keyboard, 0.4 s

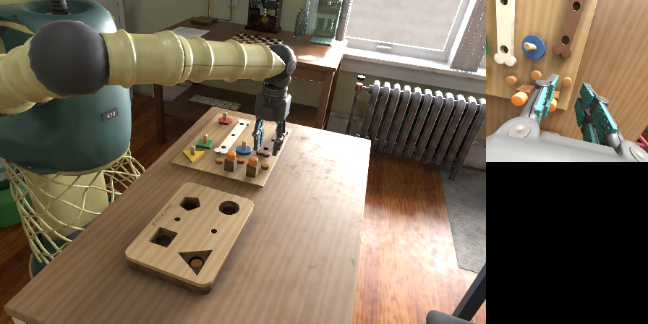R 102 507 858, 0 100 -1, 92 0 -39, 42. Camera 597, 3 55 83, 100 -6 0

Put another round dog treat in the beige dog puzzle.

> f13 w1
